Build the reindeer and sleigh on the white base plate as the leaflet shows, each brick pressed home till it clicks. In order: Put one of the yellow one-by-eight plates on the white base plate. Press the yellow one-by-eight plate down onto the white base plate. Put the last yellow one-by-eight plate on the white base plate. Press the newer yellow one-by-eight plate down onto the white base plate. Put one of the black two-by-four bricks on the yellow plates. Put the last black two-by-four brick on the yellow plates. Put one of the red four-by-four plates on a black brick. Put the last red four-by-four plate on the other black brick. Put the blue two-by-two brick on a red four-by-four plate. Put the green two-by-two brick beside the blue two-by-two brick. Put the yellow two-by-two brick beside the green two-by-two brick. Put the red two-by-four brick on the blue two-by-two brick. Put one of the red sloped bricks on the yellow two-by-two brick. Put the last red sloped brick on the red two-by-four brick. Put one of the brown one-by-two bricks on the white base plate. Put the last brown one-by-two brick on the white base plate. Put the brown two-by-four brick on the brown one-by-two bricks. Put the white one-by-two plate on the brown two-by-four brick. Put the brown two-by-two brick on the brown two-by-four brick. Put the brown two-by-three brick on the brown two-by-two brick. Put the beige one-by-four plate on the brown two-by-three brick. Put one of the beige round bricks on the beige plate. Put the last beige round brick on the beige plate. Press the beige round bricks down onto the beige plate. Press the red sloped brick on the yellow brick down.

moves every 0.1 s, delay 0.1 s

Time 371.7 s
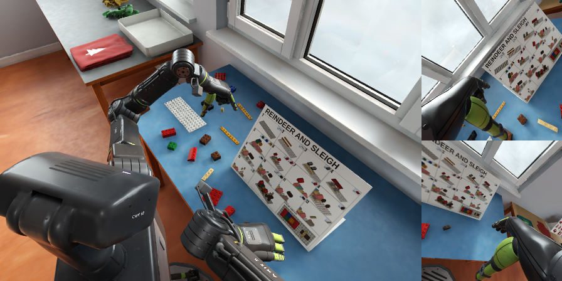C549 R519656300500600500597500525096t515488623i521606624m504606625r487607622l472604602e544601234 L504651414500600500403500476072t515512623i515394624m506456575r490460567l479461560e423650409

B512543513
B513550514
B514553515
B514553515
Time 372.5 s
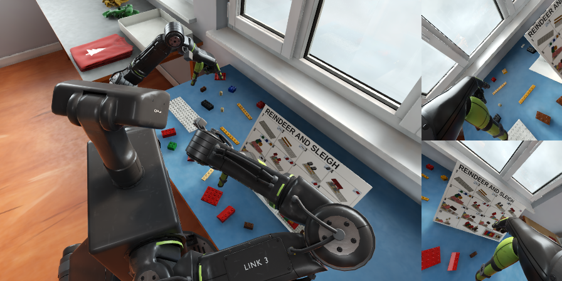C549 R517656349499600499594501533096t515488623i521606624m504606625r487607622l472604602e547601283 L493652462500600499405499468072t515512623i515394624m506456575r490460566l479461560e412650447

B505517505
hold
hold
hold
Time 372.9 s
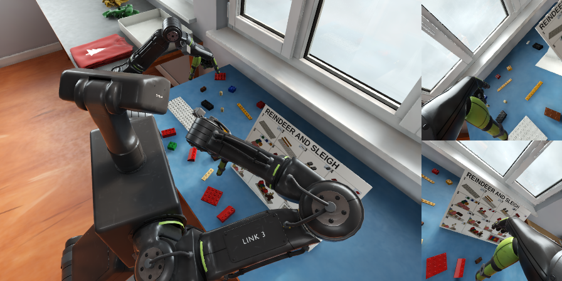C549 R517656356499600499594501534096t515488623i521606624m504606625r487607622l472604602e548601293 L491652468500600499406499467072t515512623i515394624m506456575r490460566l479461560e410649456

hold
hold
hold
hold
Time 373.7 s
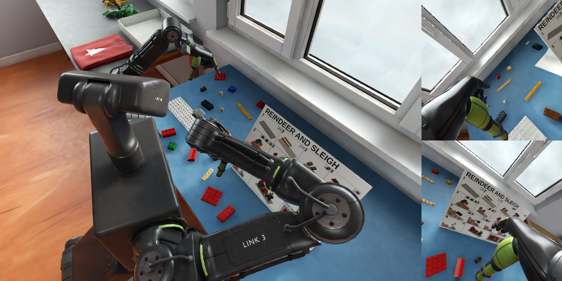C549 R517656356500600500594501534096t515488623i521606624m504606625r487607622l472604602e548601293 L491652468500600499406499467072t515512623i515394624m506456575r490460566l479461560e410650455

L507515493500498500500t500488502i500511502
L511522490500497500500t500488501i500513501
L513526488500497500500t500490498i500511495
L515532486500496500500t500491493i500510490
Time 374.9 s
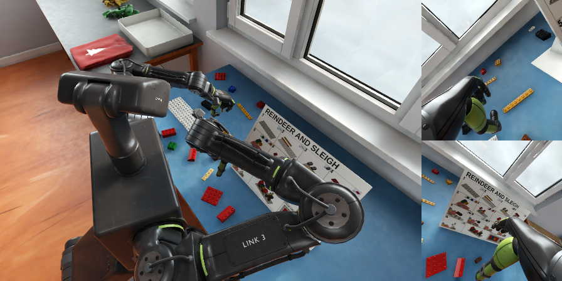C549 R516656356500600500594501534096t515488623i521606624m504606625r487607622l472604602e548601293 L510694451499600500415499447020t517478606i517430608m506456574r490460566l479461559e414641458

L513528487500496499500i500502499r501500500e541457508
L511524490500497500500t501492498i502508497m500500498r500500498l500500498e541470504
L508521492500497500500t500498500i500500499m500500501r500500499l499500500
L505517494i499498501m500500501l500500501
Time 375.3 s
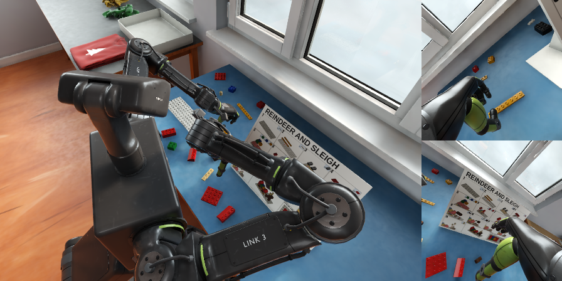C549 R517656356500600500594501534096t515488623i521606624m504606625r487607622l472604602e548601293 L515706447499600500418500443012t517473605i518436606m506456573r490460565l479461559e431624462

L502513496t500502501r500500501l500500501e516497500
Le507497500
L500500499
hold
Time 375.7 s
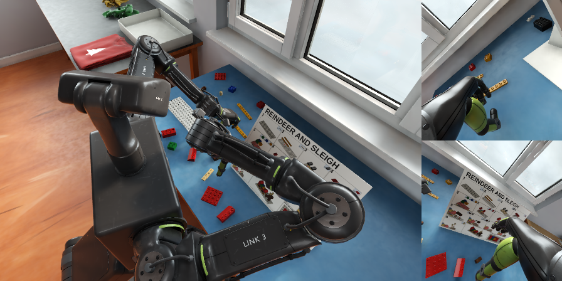C549 R517656356500600500594501534096t515488623i521606624m504606625r487607622l472604602e548601293 L516711446500600500419500442015t517475606i517432608m506456574r490460566l478461560e439621462

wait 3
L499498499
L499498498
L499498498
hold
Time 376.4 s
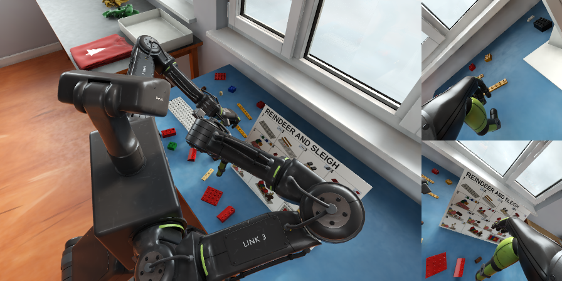C549 R517656356500600500594501534096t515488623i521606624m504606625r487607622l472604602e548601293 L516711446500600500419500442015t517475606i517432608m506456574r490460566l478461560e439621462

hold
hold
L504493503500501500500
L509489508500503500500
L515490515500505500500
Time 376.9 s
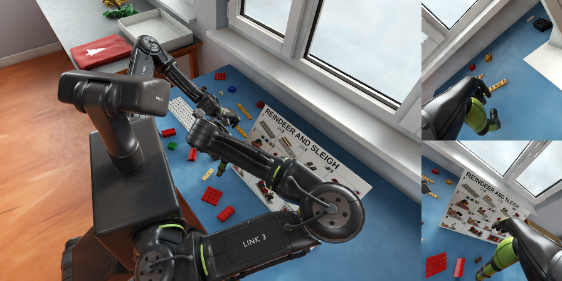C549 R517656356500600500594501534096t515488623i521606624m504606625r487607622l472604602e548601293 L517710446500600500418500442016t517475606i517432608m506456574r490460566l478461560e439621462

L520495519500508500500
L521499519500508500500
L518502516500507500500
L512506511
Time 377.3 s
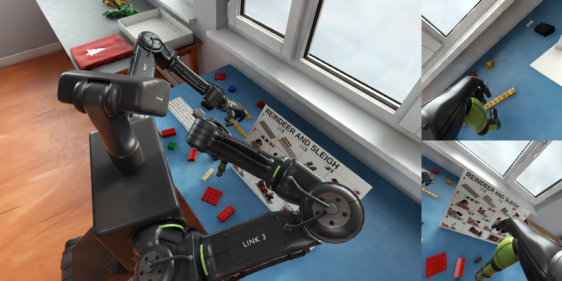C549 R517656356500600500594501534096t515488623i521606624m504606625r487607622l472604602e548601293 L525708454500600500413500451016t517475606i517432608m506456574r490460566l478461560e442617461

L505508505
L501505501
hold
hold
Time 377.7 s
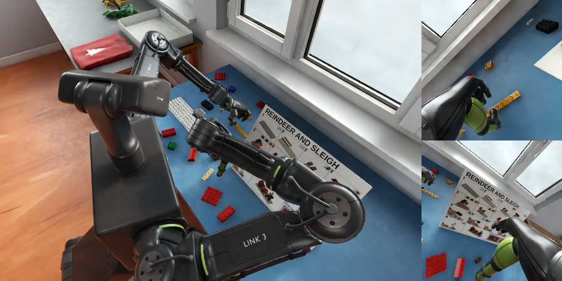C549 R517656356500600500594501534096t515488623i521606624m504606625r487607622l472604602e548601293 L528711457500600500411500454016t517475606i517432608m506456574r490460566l478461560e447617461

hold
L500506500
L501513500e509504500
L501516500e513502499
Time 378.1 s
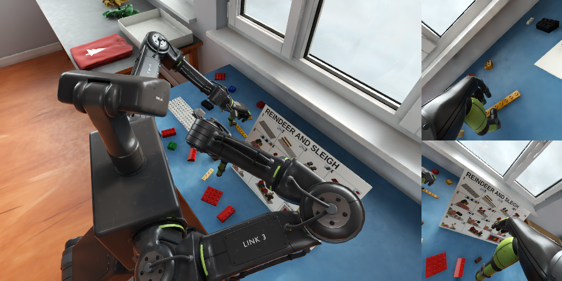C549 R517656356500600500594501534096t515488623i521606624m504606625r487607622l472604602e548601293 L528713458500600500411500454016t517475606i517432608m506456574r490460566l478461560e447618461

L500517500e515502498
L499514499e511503499
L499509499e506504500
Le503502500
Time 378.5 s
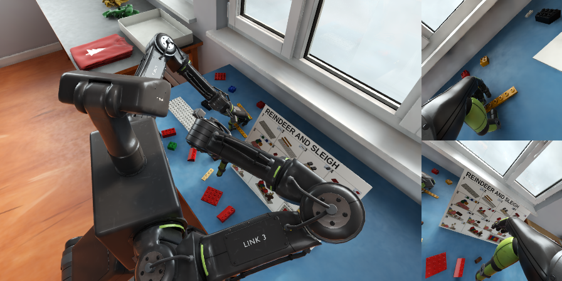C549 R517656356500600500594501534096t515488623i521606624m504606625r487607622l472604602e548601293 L528720458500600500411500454016t517475606i517432608m506456574r490460566l478461560e453619460

L500500499
hold
Lt501495500i501505500
hold
Lt500496500i500505500
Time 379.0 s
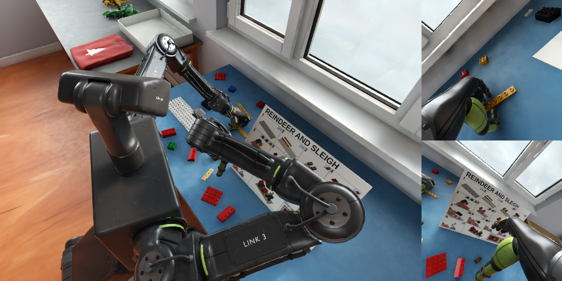C549 R517656356500600500594501534096t515488623i521606624m504606625r487607622l472604602e548601293 L529721458500600500411500454014t517474606i517433608m506456574r490460566l478461560e454619460

Lt500498500i500505500
Li501505500
Lt500498500i501505500
Lt500497500i501505500
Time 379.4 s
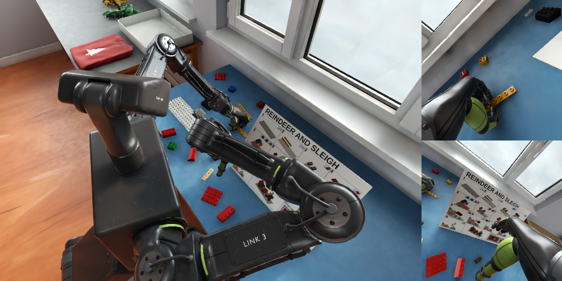C549 R517656356500600500594501534096t515488623i521606624m504606625r487607622l472604602e548601293 L529721458500600500411500454006t518469607i518440608m506456574r490460566l478461560e454619460

Li500501500
L499499499t500498498i500502498
Lt500497497i500504497m500500497r500500498l501500498
Lt501496498i501505498r500500497
L499497499i501506497m500500497r500500497l501500497
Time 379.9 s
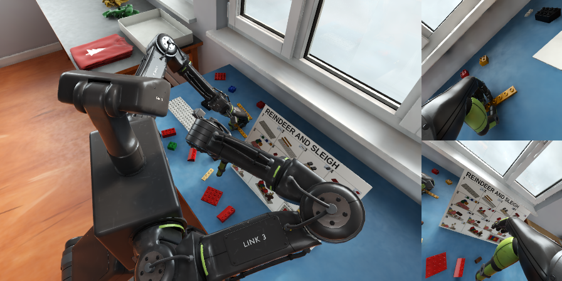C549 R517656356500600500594501534096t515488623i521606624m504606625r487607622l472604602e548601293 L528721458500600500411500454004t517468606i518441608m506456573r490460566l479461559e454619460

L499494499t500495498i501507497m500500497r500500497
L500491499t500494497m500500497r500500497l500500498
L500490499i501508496m500500497r500500497l500500498
L500488499t500493496m500500497l500499498
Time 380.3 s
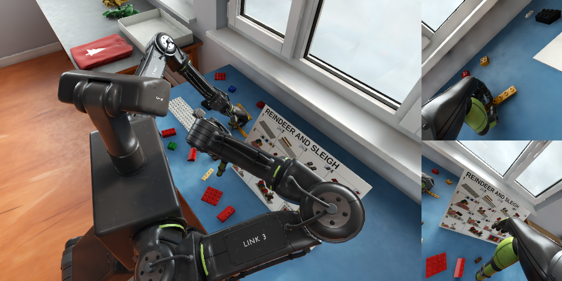C549 R517656356499600500594501534096t515488623i521606624m504606625r487607622l472604602e548601293 L528719458500600500411500454004t518468607i518442608m506456569r490460562l479461556e453618460

L499486499i502509495m500500497r500499497l501499498
L499482499
L499480499t501492495m500499497r500499498l500499498
L500486499
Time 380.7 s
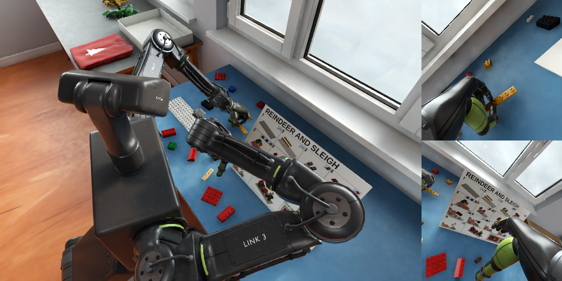C549 R517656356499600500594501534096t515488623i521606624m504606625r487607622l472604602e548601293 L528713458500600500411500454004t518468607i519442608m506456565r490459558l479460553e451614460

hold
Lt500492495r499499499l500499499
hold
L498498499
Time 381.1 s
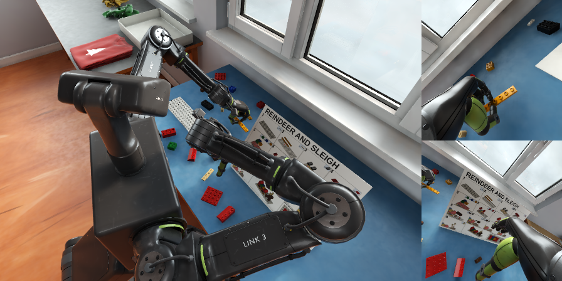C549 R517656356500600500594501534096t515488623i521606624m504606625r487607622l472604602e548601293 L528710458500600500411500454004t518468607i519442608m506455563r490459557l478459552e450612459

L494494501r500499499l500500499
L488490504
L478492509
L470496513499499500500
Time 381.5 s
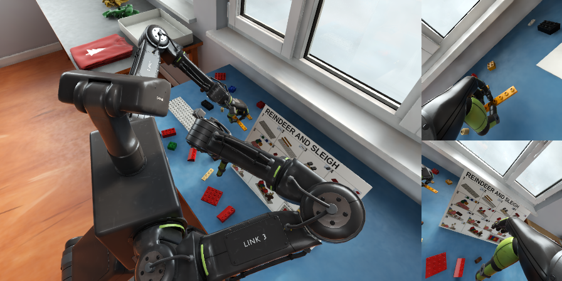C549 R517656356499600500594501534096t515488623i521606624m504606625r487607622l472604602e548601293 L526708459500600500411500454004t518468607i519442608m506455563r490458556l478458551e447611459

L463499516499498500500e462500499
L458501517e462496496
L455501518499499500500e467489492
L454501518499498500500
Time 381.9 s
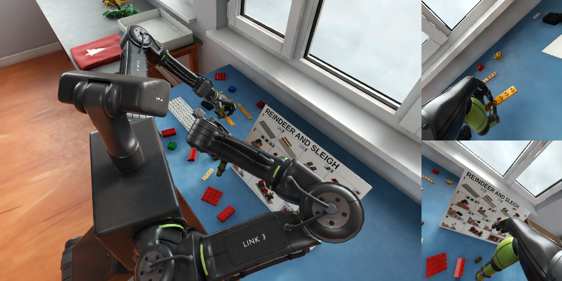C549 R517656356499600500594501534096t515488623i521606624m504606625r487607622l472604602e548601293 L511708466500600499412500452004t518468607i519442608m506455563r490457556l478458551e430611459

L453501519499498501500
L453502519499498501500
L453502520499498501500
L453502520499498501500
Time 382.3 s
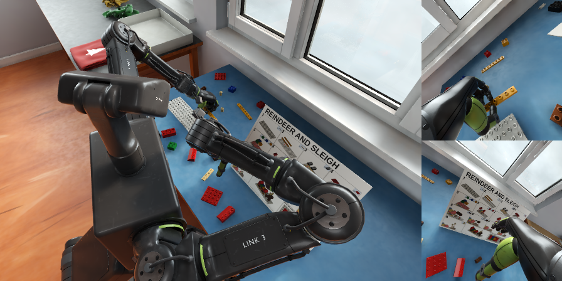C549 R517656356499600500594501534096t515488623i521606624m504606625r487607622l472604602e548601293 L491709474501600497413499450004t518468607i519442608m506455563r490457556l478458551e418605454

L454502520
L455502518499499500500
L458502517499498500500
L462502515
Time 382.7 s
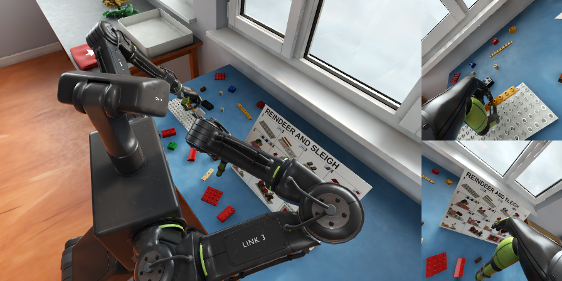C549 R516656356499600500594501534096t515488623i521606624m504606625r487607622l472604602e548601293 L471710482501600496414499449004t518468607i519442608m506455563r490457556l478458551e409602449

L467502513499499501500
L471503512
L477504510
L482505507500499500500
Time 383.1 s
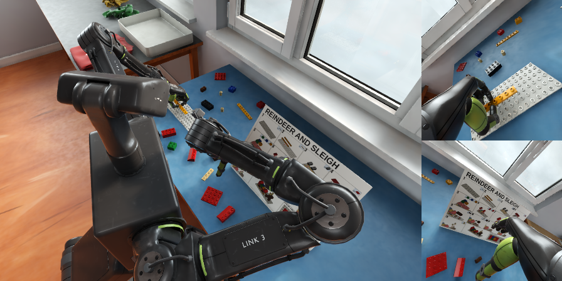C549 R516656356500600500594501534096t515488623i521606624m504606625r487607622l472604602e548601293 L456712489501600494415498447004t518468607i519442608m506455563r490457556l478458551e404602447

L489507504
L495508502
hold
L500500499
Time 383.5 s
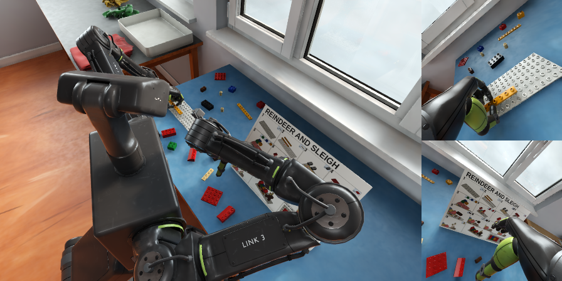C549 R516656356500600500594500534096t515488623i521606624m504606625r487607622l472604602e548601293 L450715491501600494415498447004t518468607i519442608m506455563r490457556l478458551e402605447

hold
hold
L501502499
L501505499501500499500
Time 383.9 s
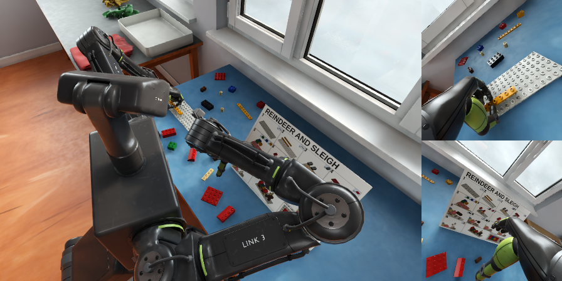C549 R516656356500600500594500534096t515488623i521606624m504606625r487607622l472604602e548601293 L450715491501600494415498447004t518468607i519442608m506455563r490457556l478458551e402606447

L500505499
L500503499
L500502500
L501503500
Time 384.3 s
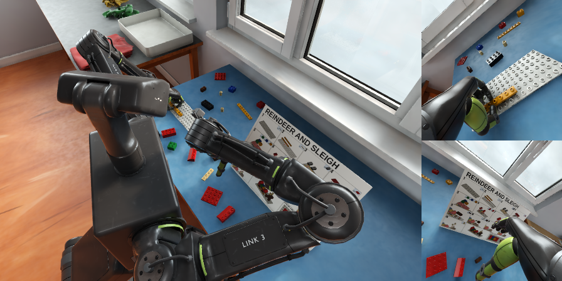C549 R516656356500600500594500534096t515488623i521606624m504606625r487607622l472604602e548601293 L450718491502600495415499447004t518468607i519442608m506455563r490457556l478458551e400608447

L500502499
L500501499
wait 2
L500500499t500488493i502513492l501500501
Lt500488494i502512493l500500501
L500499499t500496498i501504498l500501500
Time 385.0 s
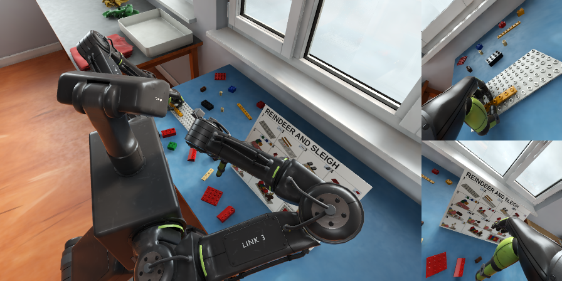C549 R516656356500600500594500534096t515488623i521606624m504606625r487607622l472604602e548601293 L450718491502600495415499447004t518467607i519442608m506455563r490457556l478458551e400609448

Lt500501500i500499500l500500499
Lt500504500i499497500
Lt500505501i499496500
Lt500502500
Lt500499500i500497500m500501504r500502503l500500503
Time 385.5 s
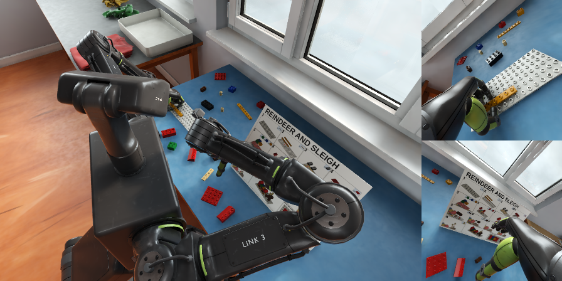C549 R516656356500600500594500534096t515488623i521606624m504606625r487607622l472604602e548601293 L450718491502600495415499447010t518472607i518438608m506455563r490457556l478458550e400609448

L501496499t499498499m500500506r500502506l500501503
L501493499i499499500m500500506r500502506l501502506
L500492499m500500506r500500503l501501503
L500492499t500495500i500505500m500501506r500500505l501501505
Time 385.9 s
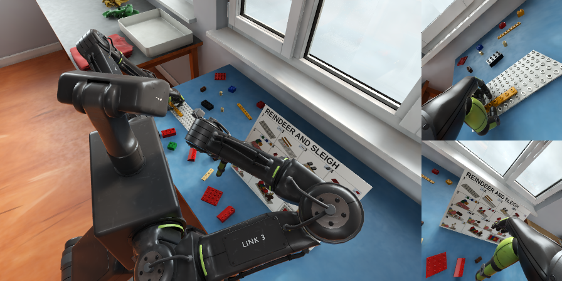C549 R516656356500600500594500534096t515488623i521606624m504606625r487607622l472604602e548601293 L450717491502600495415499447009t518470606i518436608m506456570r490460562l478460555e401608447

L497494497503500501500t500495499i501505498m500501503r500500503
L494497494505500502500t500496500i501504499m500500502r500500503
L495499495504500501500t500497498i501505498m500500499r500500501
Lt501492495i502509495m500500497r500500497l500500498
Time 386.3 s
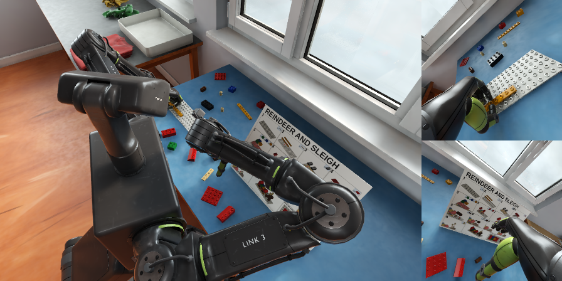C549 R516656356500600500594501534096t515488623i521606624m504606625r487607622l472604602e548601293 L449715490500600499415500447001t518465606i519441607m506457574r490460566l479461559e398607445

Lt500501500i500501500m499500500r500500501l500501500
Lt500498499i500503499m500500499r500500499l500500499
Lt499500503i499501503m500500502r500500502l500500502
hold
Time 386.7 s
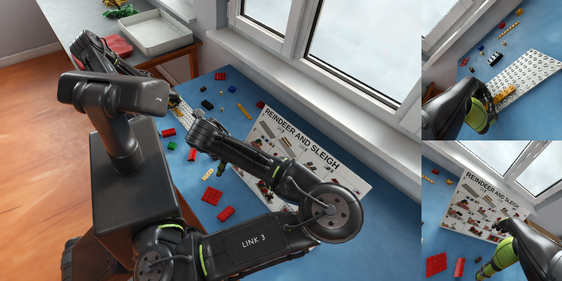C549 R516656356500600500594501534096t515488623i521606624m504606625r487607622l472604602e548601293 L448716490500600500415500447000t518462604i519446605m506457572r490460565l478461558e397607444

Lt500498502i500502502
Lt500496501
L501502499t500498499i500502499l501500500
L501505499t501491494i502509494m500500498r500500498l501500498
L501506500t501495497i501506497m500500497r500500497
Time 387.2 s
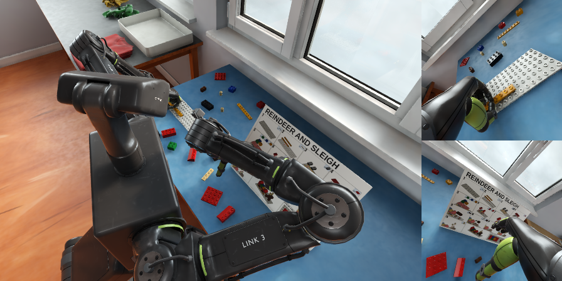C549 R516656356500600500594500534096t515488623i521606624m504606625r487607622l472604602e548601293 L448716490500600500415500447000t517459607i519447608m506457574r490460566l478461560e396608444

L499507500t500499499i500502499m500500497r500500497l501500497
L499509499i500501500m500500497r500500497
L499511499m500500497r500500497l500500498
L498514499t500499500r500499498l500500498
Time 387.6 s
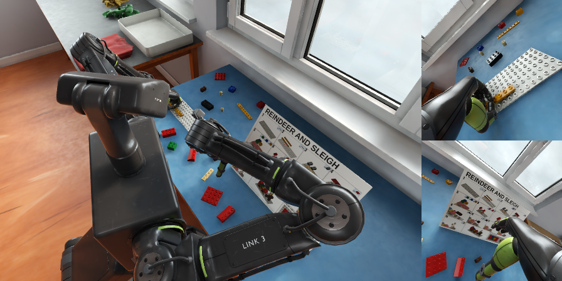C549 R516656355500600500594500534096t515488623i521606624m504606625r487607622l472604602e548601293 L449717490501600501415501447000t517460605i519449606m506457570r490460563l479461557e396610445

L498515498m500499499l500499499
L499516498i500500502r500499499l500499499
L499517498
L498517498
